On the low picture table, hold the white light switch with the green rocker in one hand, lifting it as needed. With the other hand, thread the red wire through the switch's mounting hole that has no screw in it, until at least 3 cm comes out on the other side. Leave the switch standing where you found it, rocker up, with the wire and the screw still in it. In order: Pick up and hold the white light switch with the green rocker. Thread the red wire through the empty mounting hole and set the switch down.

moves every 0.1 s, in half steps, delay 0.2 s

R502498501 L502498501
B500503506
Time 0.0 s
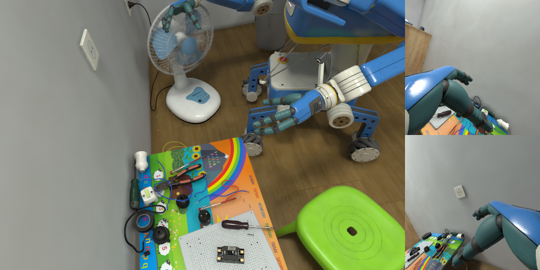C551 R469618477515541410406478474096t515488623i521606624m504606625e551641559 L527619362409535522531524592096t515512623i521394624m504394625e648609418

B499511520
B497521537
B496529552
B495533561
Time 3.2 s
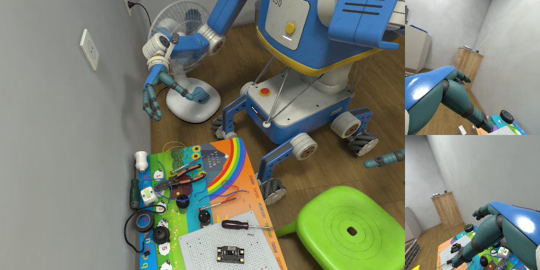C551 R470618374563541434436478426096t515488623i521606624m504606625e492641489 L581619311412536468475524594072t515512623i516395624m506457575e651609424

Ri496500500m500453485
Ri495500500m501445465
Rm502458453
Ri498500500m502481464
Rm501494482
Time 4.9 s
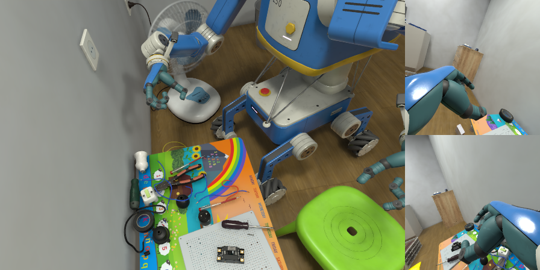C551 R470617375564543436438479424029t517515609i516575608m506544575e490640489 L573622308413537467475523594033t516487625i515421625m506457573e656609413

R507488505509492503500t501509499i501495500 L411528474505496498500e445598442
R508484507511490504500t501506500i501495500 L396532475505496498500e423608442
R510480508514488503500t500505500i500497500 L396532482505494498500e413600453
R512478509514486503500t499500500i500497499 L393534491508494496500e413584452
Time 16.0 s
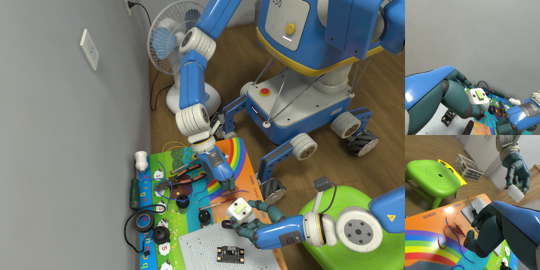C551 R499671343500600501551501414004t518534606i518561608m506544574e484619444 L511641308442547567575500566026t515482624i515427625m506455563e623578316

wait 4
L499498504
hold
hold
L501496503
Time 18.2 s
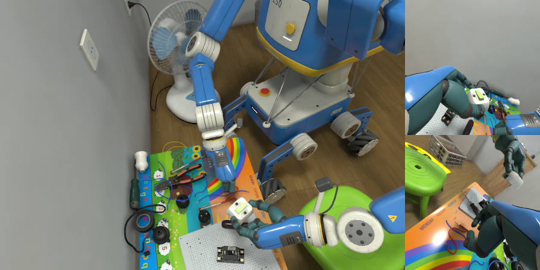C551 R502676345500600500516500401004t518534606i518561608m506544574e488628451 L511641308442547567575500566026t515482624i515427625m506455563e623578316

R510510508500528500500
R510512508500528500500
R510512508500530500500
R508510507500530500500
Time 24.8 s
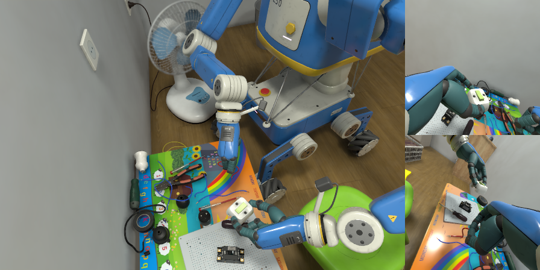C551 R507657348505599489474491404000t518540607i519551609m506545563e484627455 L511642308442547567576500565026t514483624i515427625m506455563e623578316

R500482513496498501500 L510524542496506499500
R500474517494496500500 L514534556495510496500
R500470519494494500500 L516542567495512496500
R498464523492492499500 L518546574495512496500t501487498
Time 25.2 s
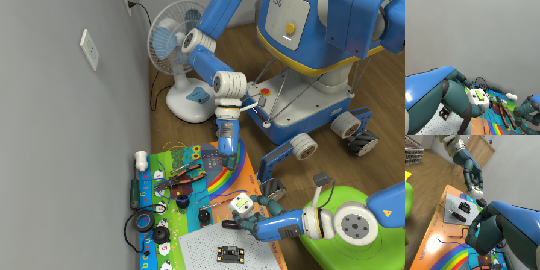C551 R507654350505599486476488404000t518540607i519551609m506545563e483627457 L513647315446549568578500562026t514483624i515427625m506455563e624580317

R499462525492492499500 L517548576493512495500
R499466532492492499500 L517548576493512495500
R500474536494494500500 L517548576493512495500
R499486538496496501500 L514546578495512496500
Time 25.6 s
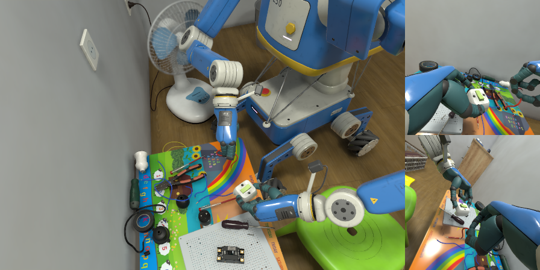C551 R506648354506598481481483403000t518540607i519551609m506545563e480627462 L516656330453553570583500556026t514482624i515427625m506455563e626586318

R500498536 L511542576495512496500
R499508532e493504531 L499536578496510499500t502486498i502513498
R499510525 L487530578496506499500
R502510518 L473522580498504499500t501486498
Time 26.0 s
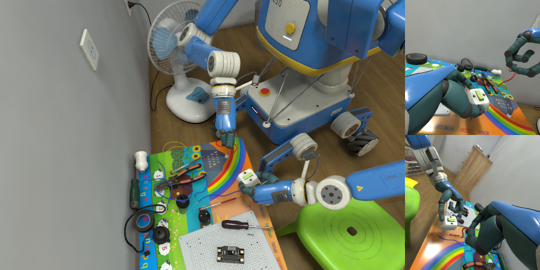C551 R506647361506598479482481403000t518540607i519551609m506545563e478628469 L518666345459557572587500550026t514482624i515427625m506455563e626592320

R500512511 L466516577i501513497
R502512507 L465510568t501484497i501516496
R501512503 L471506557t502481496i502518495
R501510503 L479504541
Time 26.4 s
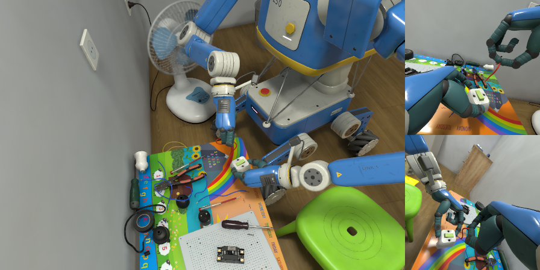C551 R506650363507598479482481403000t518540607i519551609m506545563e479629472 L512670359460557572588500548026t514482624i515427625m506455563e622602321

R500508500 L486500527
hold
R500498500498500499500 L499498504t501485497i501515497
Lt501488498i501511498
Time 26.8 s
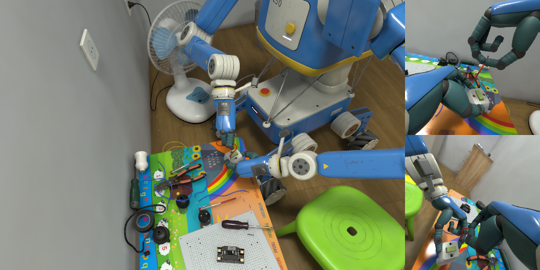C551 R506652363507598480482481403000t518540607i519551609m506545563e479629473 L509671365460557572588500548026t515482624i516427625m506455563e619606322

hold
R499498502
hold
hold
hold
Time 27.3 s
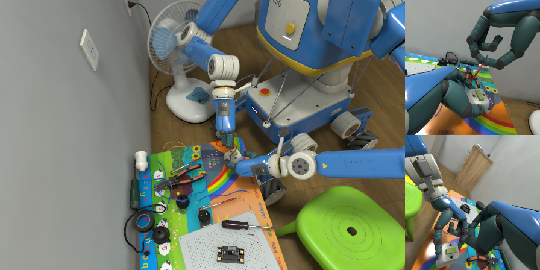C551 R506652363507598479482480404000t518540607i519551609m506545563e479629473 L509671365460557572588500548026t515482624i515427625m506455563e619606322

R501498503502502501500
R504498501504504499500
R508500503507506498500
R508502503510510497500
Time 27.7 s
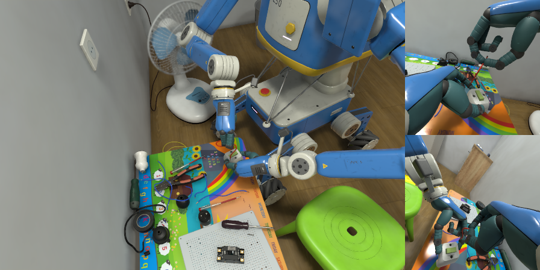C551 R506652363507598480482481404000t518540607i519551609m506545563e479630473 L509671365460557572588500548026t515482624i515427625m506455563e619606322

R509504503514514497500
R512504502518516496500
R514504503517516495500
R511502504514514497500
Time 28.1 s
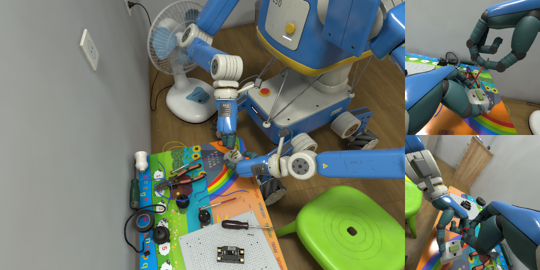C551 R508653364508599486474489404000t518540607i519551609m506545563e481630468 L509671365460557572588500548026t515482624i515427625m506455563e619606322

R508502503510510497500 L499496502
R504500501507506498500
hold
hold
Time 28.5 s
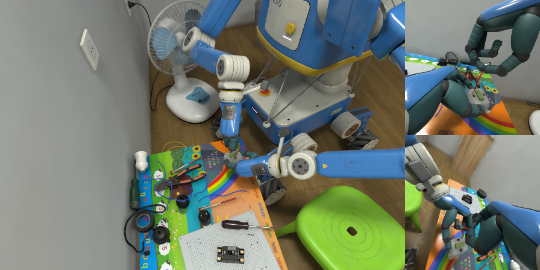C551 R510654364509599495466498406000t518540607i519551609m506545563e483630464 L509671365460557572588500548026t515482624i515427625m506455563e619606322

hold
hold
hold
R503496503
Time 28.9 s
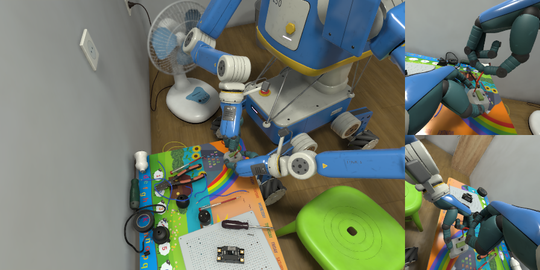C551 R510654364509599496466499406000t518540607i519551609m506545563e483630464 L509671365460557572588500548026t515482624i515427625m506455563e619606322

R502496505
R502498505
R501500503
R501504503
R499508502
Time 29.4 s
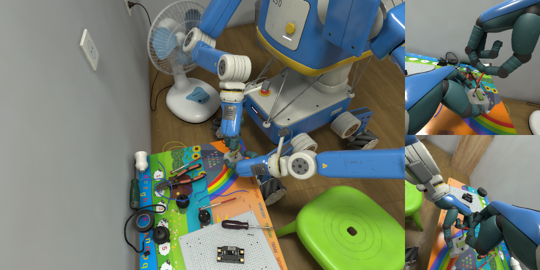C551 R510654365509599496466499406000t518540607i519551609m506545563e483630464 L509671365460557572588500548026t515482624i515427625m506455563e619606322

R499510502
R500510500
R502508501
R502506501
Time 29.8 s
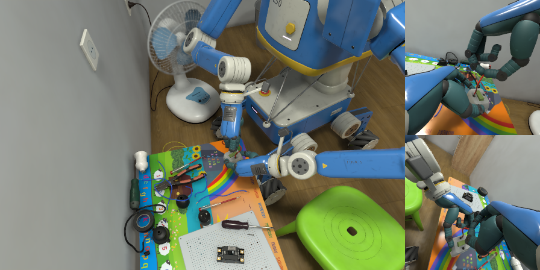C551 R510656365509599496466499406000t518540607i519551609m506545563e484631465 L509671365460557572588500548026t515482624i515427625m506455563e619606322

R501502503
hold
Lt502488498
hold
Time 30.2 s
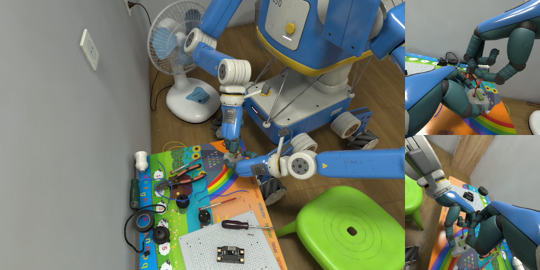C551 R510657365509599496466499406000t518540607i519551609m506545563e484631466 L509671365460557572588500548026t515482624i515427625m506455563e619606322

hold
hold
R502500501
R502502501
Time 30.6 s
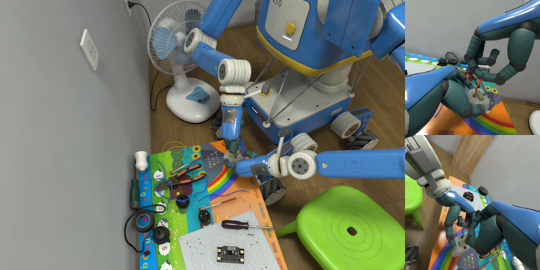C551 R510657365509599496466499406000t518540607i519551609m506545563e484631466 L509671365460557572588500548026t515482624i515427625m506455563e619606322

R502502501
R500502500
hold
R499500502
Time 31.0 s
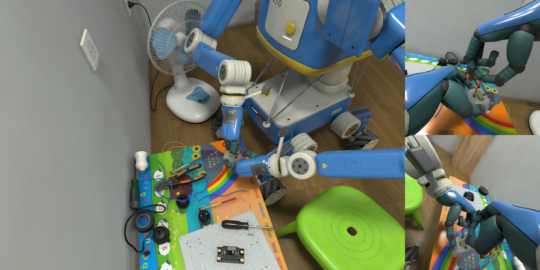C551 R510658365509599496466499406000t518540607i519551609m506545563e484632466 L509671365460557572588500548026t515482624i515427625m506455563e619606322

R501500503
hold
R500500500
R500500500
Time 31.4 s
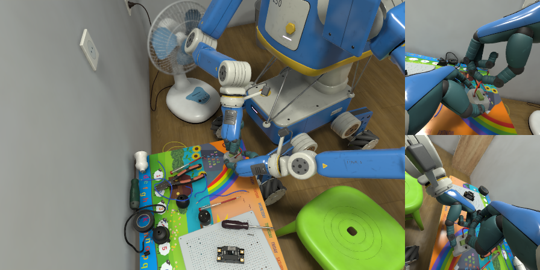C551 R510659365509599496466499406000t518540607i519551609m506545563e484632466 L509671365460557572588500548026t515482624i515427625m506455563e619606322

R500502500
R501504503
hold
hold
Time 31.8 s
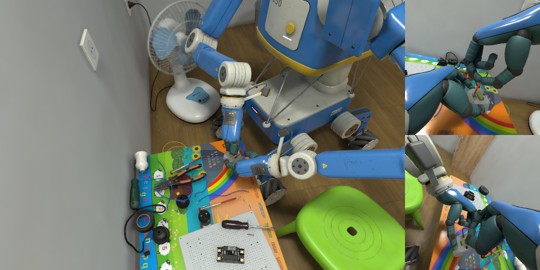C551 R510660365509599496466499406000t518540607i519551609m506545563e485632466 L509671365460557572588500548026t515482624i515427625m506455563e619606322

hold
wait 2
R500494500
R500490500
R500486500
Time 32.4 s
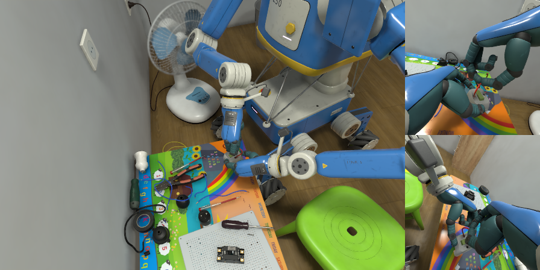C551 R510660365509599496466499406000t518540607i519551609m506545563e485632466 L509671365460557572588500548026t515482624i515427625m506455563e619606322

R500486500
hold
hold
R501498503
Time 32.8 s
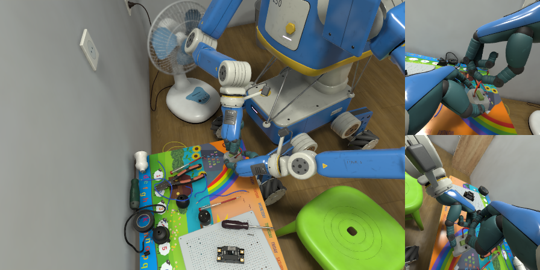C551 R510658365509599495466499406000t518540607i519551609m506545563e484632466 L509671365460557572588500548026t515482624i515427625m506455563e619606322

hold
hold
hold
hold
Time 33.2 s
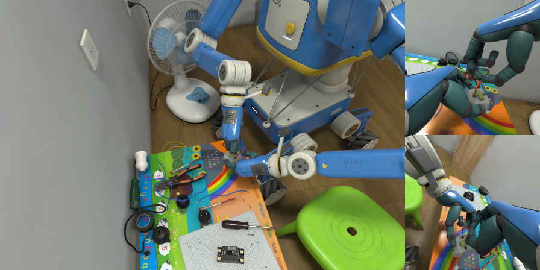C551 R510658365509599496466499406000t518540607i519551609m506545563e484632466 L509671365460557572588500548026t515482624i515427625m506455563e619606322

hold
hold
R499498502
hold
hold
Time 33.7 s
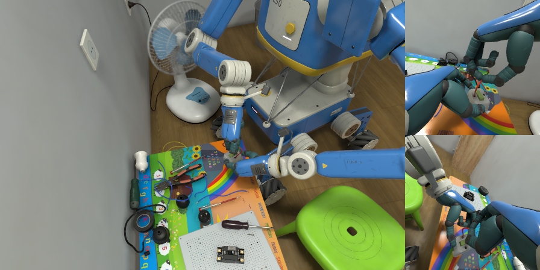C551 R510658365509599496466499406000t518540607i519551609m506545563e484632466 L509671365460557572588500548026t515482624i515427625m506455563e619606322

R499496502
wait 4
R500500500
hold
hold
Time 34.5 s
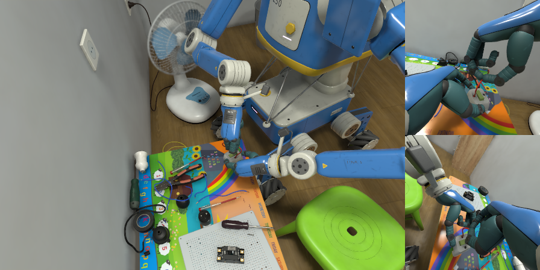C551 R510658365509599496466499406000t518540607i519551609m506545563e484632466 L509671365460557572588500548026t515482624i515427625m506455563e619606322

R501500503
R501502503
hold
R500502500
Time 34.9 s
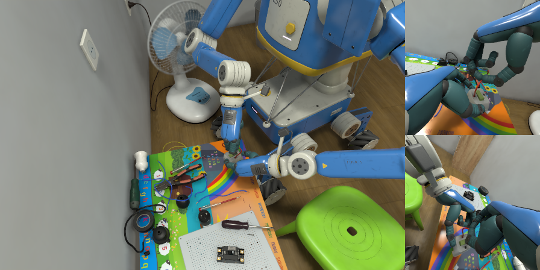C551 R510659365509599496466499406000t518540607i519551609m506545563e484632466 L509671365460557572588500548026t515482624i515427625m506455563e619606322

R500502500
R500502500
hold
Lt500488498
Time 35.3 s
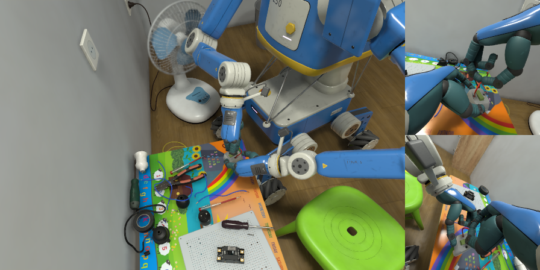C551 R510660365509599496466499406000t518540607i519551609m506545563e485632466 L509671365460557572588500548026t515482624i515427625m506455563e619606322

hold
hold
R499492497509496499500
R496488494516492497500
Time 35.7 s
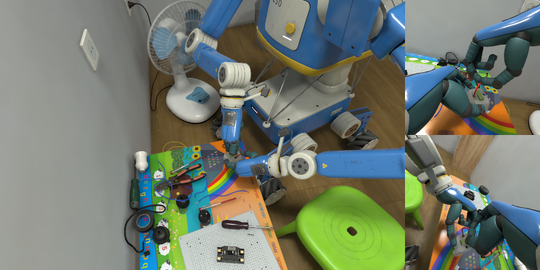C551 R510660365509599496466499406000t518540607i519551609m506545563e485632466 L509671365460557572588500548026t515482624i515427625m506455563e619606322

R494488494513492494500
R494494500503496492500
R495498502498500493500
R495500502498500493500
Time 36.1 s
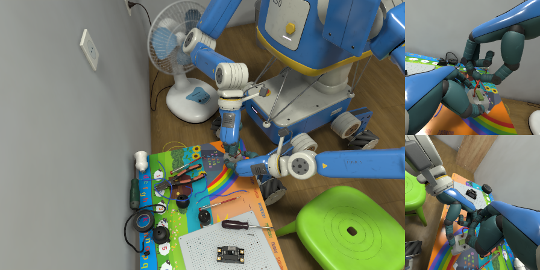C551 R509659364512599503470507405000t518540607i519551609m506545563e483630463 L509671365460557572588500548026t514482624i515427625m506455563e619606322

R497500501498500495500
R497500503498500495500
R497500503498500495500
R495500502498500493500
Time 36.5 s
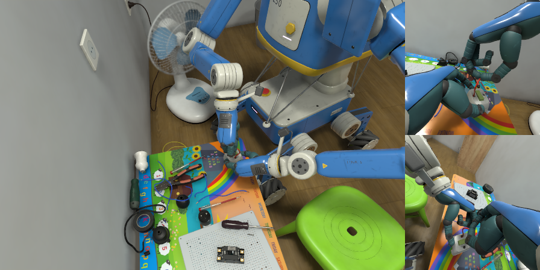C551 R509659364516599502470507405000t518540607i519551609m506545563e483630464 L509671365460557572588500548026t514482624i515427625m506455563e619606322

R495500502496500492500
R497500503497500490500
R497500503495500490500
R497500503497500490500
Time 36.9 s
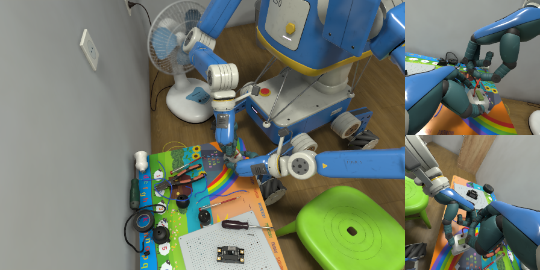C551 R508659365521598500470507405000t518540607i519551609m506545563e483631466 L509671365460557572588500548026t514482624i515427625m506455563e619606322

R495500502497500490500
R495498502497500490500
R497500503496500492500
hold
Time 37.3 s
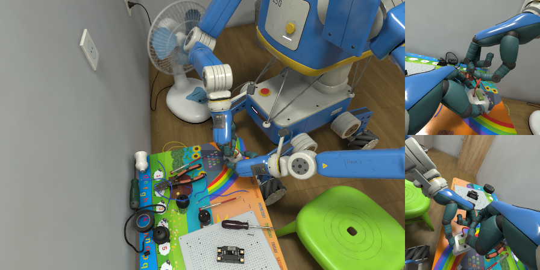C551 R507660365527596498471507405000t518540607i519551609m506545563e483632468 L509671365460557572588500548026t514482624i515427625m506455563e619606322

R502500501
R502500501501500503500
hold
hold
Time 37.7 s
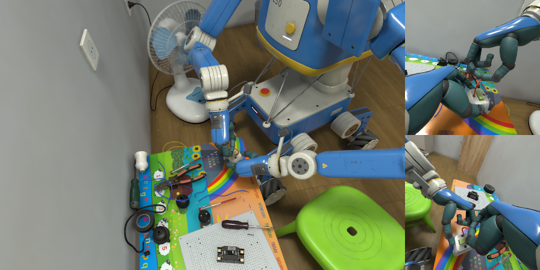C551 R507660365529596497471506405000t518540607i519551609m506545563e484632469 L509671365460557572588500548026t514482624i515427625m506455563e619606322

hold
hold
hold
R504496501500500506500
R508494501498500510500
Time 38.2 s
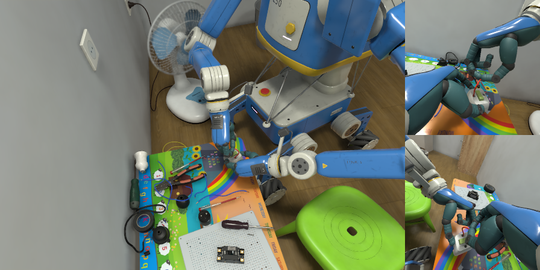C551 R507660365529596498471507405000t518540607i519551609m506545563e484632469 L509671365460557572588500548026t514482624i515427625m506455563e619606322

R509492499500500513500
R506490500502500511500
R506490500502500511500
R507488498502500511500 Lt502488498
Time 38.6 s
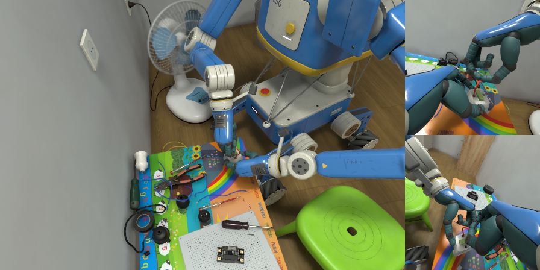C551 R508660365522598498470505405000t518540607i519551609m506545563e484632467 L509671365460557572588500548026t514482624i515427625m506455563e619606322

R509488499502500511500
R507488498503500510500e492488480
R506490500504500508500
R504488499502500507500
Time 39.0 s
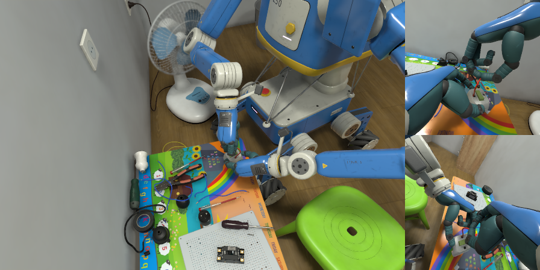C551 R509658364515599500470505405000t518540607i519551609m506545563e483631465 L509671365460557572588500548026t515482624i515427625m506455563e619606322

hold
R502494501501500503500
hold
hold
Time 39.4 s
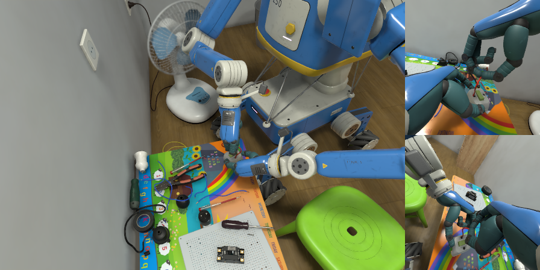C551 R510657364511599501470505405000t518540607i519551609m506545563e482629463 L509671365460557572588500548026t515482624i515427625m506455563e619606322

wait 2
R501498503
hold
R499498504
R499498504
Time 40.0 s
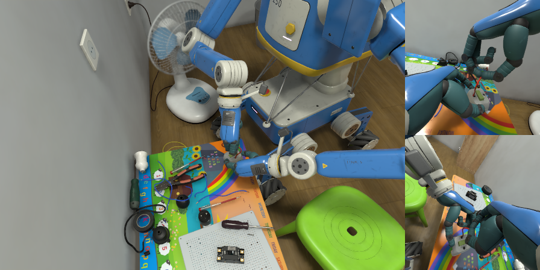C551 R510657364511599502470505405000t518540607i519551609m506545563e482629463 L509671365460557572588500548026t515482624i515427625m506455563e619606322

hold
hold
R501498503
hold
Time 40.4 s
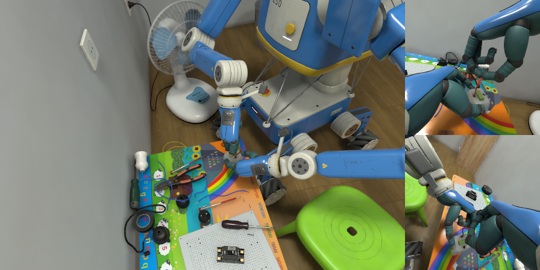C551 R510657365511599502470505405000t518540607i519551609m506545563e482629463 L509671365460557572588500548026t515482624i515427625m506455563e619606322

R499498504
R499498504
hold
hold
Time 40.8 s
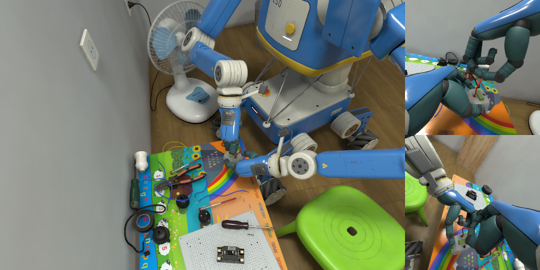C551 R509657365511599502470505405000t518540607i519551609m506545563e482629463 L509671365460557572588500548026t515482624i515427625m506455563e619606322

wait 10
R500498500
R500500500
R500502500
R500502500
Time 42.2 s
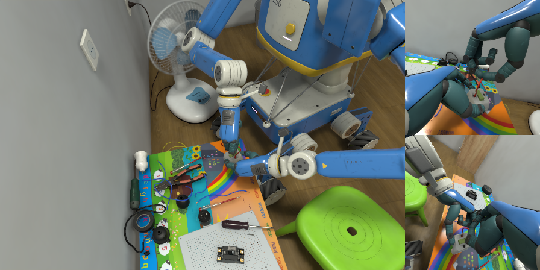C551 R509658365511599502470505405000t518540607i519551609m506545563e482630463 L509671365460557572588500548026t515482624i515427625m506455563e619606322

R500502500
hold
R502500501
R502500501
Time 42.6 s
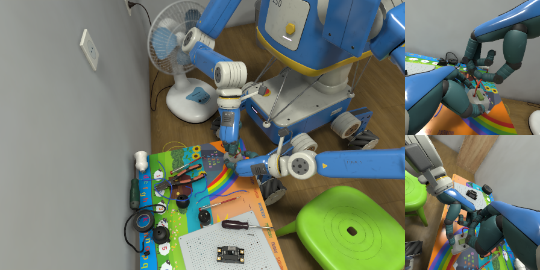C551 R509659365511599502470505405000t518540607i519551609m506545563e482630464 L509671365460557572588500548026t515482624i515427625m506455563e619606322

R500502500
hold
R499500502
R501500503
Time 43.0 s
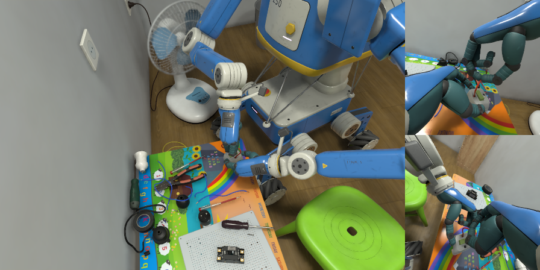C551 R509659365511599502470505405000t518540607i519551609m506545563e483630464 L509671365460557572588500548026t515482624i515427625m506455563e619606322

hold
R502500501
R500500500
R500502500
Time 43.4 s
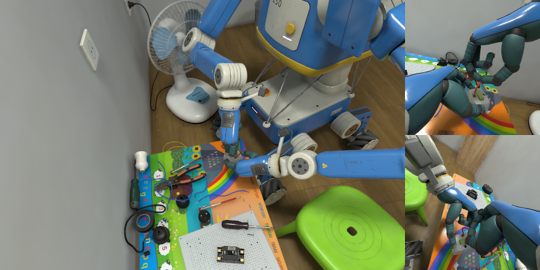C551 R509660365511599502470505405000t518540607i519551609m506545563e483630464 L509671365460557572588500548026t515482624i515427625m506455563e619606322

hold
hold
hold
hold
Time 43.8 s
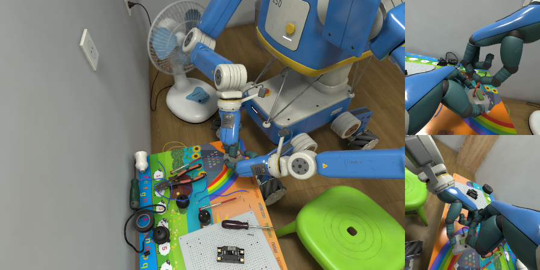C551 R509660365511599502470505405000t518540607i519551609m506545563e483630464 L509671365460557572588500548026t515482624i515427625m506455563e619606322

hold
R501490503
R501484503
R499478502
R500478500
R500476500
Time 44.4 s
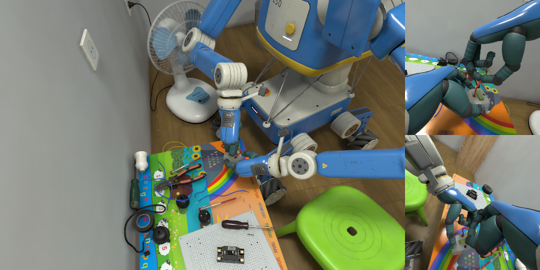C551 R509658365511599502470505405000t518540607i519551609m506545563e482630463 L509671365460557572588500548026t515482624i515427625m506455563e619606322

R502480501
R501486503
hold
hold
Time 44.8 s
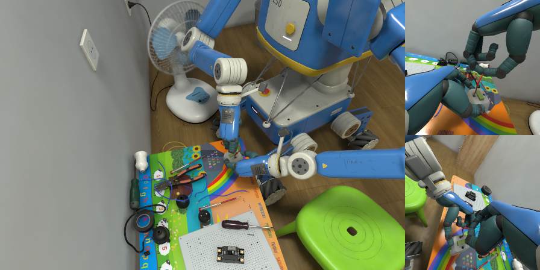C551 R509655365511599502470505405000t518540607i519551609m506545563e482629462 L509671365460557572588500548026t515482624i515427625m506455563e619606322

R500496500
hold
hold
hold
